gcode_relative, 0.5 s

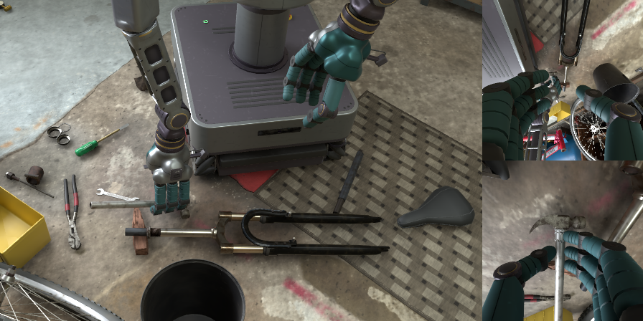R 405 -372 60, 12 -12 -99, 97 20 9, 16, tips 0 -28 231, 37 14 233, 0 16 234, -37 15 234. L 500 -14 514, 0 -29 -96, 100 -6 2, 59, tips 0 45 232, 37 -41 234, 0 -42 235, -37 -41 234. Camera 1372 -420 1402, -62 18 -76, 20 98 7

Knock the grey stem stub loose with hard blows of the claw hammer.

T1 G91 G1 X0.3 Y-0.3 Z-16.5 A0.0 B0.0 C0.0 S0.0
T1 M100 (thumb) 0.0 1.1 0.3
T1 M100 (index) 0.0 -1.5 0.1
T1 M100 (ring) 0.0 -1.8 -0.1
T2 G91 G1 X0.0 Y0.1 Z0.0 A0.0 B0.0 C0.0 S58.9
